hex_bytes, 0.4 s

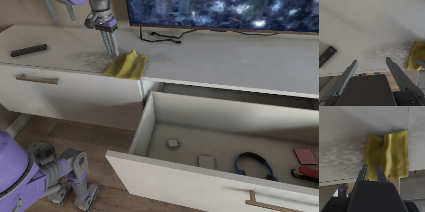R -216 378 654, 0 100 0, 90 0 -43, 25. L -430 272 775, 0 100 0, 98 0 -21, 80. Camera 1208, -3 75 66, 100 4 0

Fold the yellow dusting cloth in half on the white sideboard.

825785875800800800B15800800800800800800000
